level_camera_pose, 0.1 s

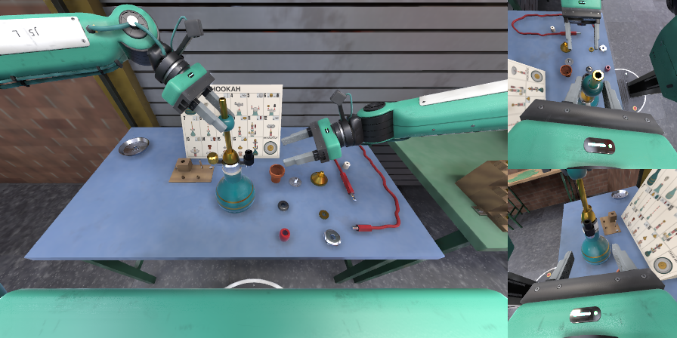R 91 310 343, -89 45 4, 5 1 100, 75. L -68 218 347, 69 70 -19, -27 0 -96, 40. Base. Head 0 48. Camera 543, 0 75 67, 100 0 0
R523578336411545504505501600075 L483555337569570481473500404040 B500500500 E500500

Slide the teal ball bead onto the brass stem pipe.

L483564337569570481473500404030
